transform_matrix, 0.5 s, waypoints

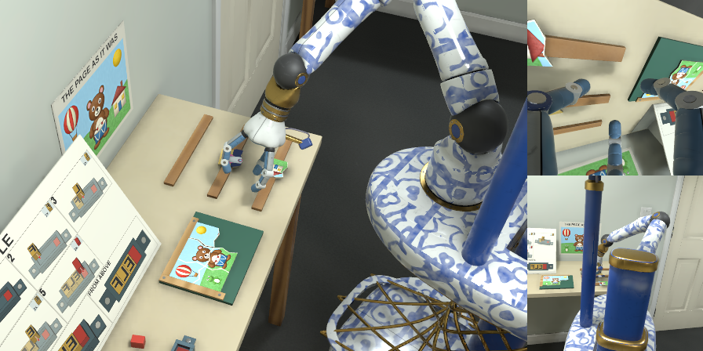R 424 267 75, 6 43 -90, -7 90 42, 70, tips 0 -43 146, 38 22 147, -38 21 147. Camera -217 1093 1164, 41 -56 -72, -78 -63 5
matrix: -0.996 -0.069 0.060 0.424 -0.037 0.903 0.428 0.267 -0.083 0.424 -0.902 0.075; gripper: 0.070; thumb: 0.000 -0.043 0.146; index: 0.038 0.022 0.147; middle: -0.038 0.021 0.147

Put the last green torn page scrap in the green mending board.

matrix: -0.996 0.092 0.006 0.423 0.092 0.996 0.013 0.156 -0.005 0.013 -1.000 0.051
